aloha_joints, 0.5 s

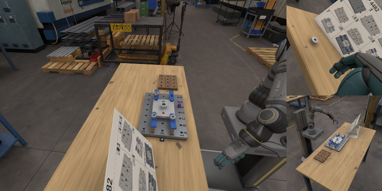R joints -33 7 27 115 -44 35 69, 332 347 113, 0 1 -100, 93 38 0, 46, tips 12 10 104, 20 68 106, 5 68 105. Torso joints 506. Base. Camera 597 641 633, 11 -78 -61, -99 -13 -1
[-0.582, 0.116, 0.463, 2.015, -0.776, 0.616, 1.198, 0.57, 0.012, 0.010, 0.104, 0.020, 0.068, 0.106, 0.005, 0.068, 0.105, 0.506, 0.000, 0.000, 0.000]

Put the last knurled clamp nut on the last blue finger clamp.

[-0.582, 0.327, 0.460, 1.816, -0.828, 0.581, 1.075, 0.57, 0.012, 0.010, 0.104, 0.020, 0.068, 0.106, 0.005, 0.069, 0.105, 0.506, 0.000, 0.000, 0.000]
